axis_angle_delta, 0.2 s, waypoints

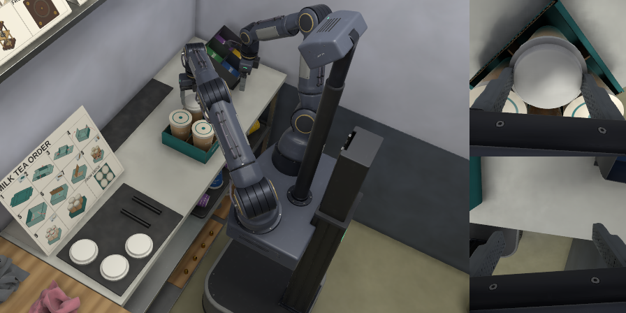R 389 -362 166, 0 0 -100, 27 -96 0, 101. L 505 -164 148, -3 3 -100, -71 -71 0, 77. Base. Camera -220 1073 1564, 25 -59 -77, -87 -48 9

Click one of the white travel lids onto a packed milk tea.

right position: 0.0 0.0 0.0; rotation: -0.99 -0.09 -0.07 0.1
left position: 0.0 0.0 -0.3; rotation: -0.65 -0.76 -0.01 2.4; gripper: 6.7
base: 0.0 0.0 0.0
